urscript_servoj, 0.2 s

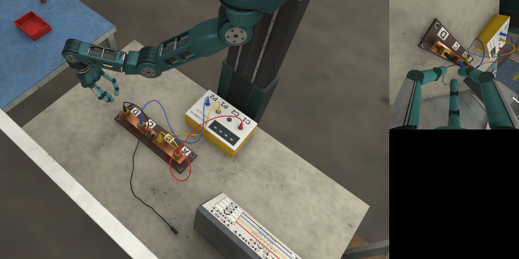R joints 52 45 58 -2 -104 -158, 369 -329 182, -21 62 -76, -18 74 65, 24, tips 0 -25 152, 15 9 152, -15 9 152. Torso joints 809. Base. Camera 678 353 1228, -36 -29 -89, -68 74 4
servoj([0.9129, 0.7907, 1.0045, -0.0348, -1.8238, -2.7652])
rq_move(214)
set_thumb([0.000, -0.025, 0.152])
set_index([0.015, 0.009, 0.152])
set_middle([-0.015, 0.009, 0.152])
set_torso([0.809])
set_base([0.000, 0.000, 0.0000])

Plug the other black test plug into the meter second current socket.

servoj([0.8689, 0.8247, 0.9885, -0.0480, -1.8655, -2.6101])
set_thumb([0.000, -0.025, 0.153])
set_index([0.016, 0.009, 0.152])
set_base([0.000, 0.000, 0.0003])
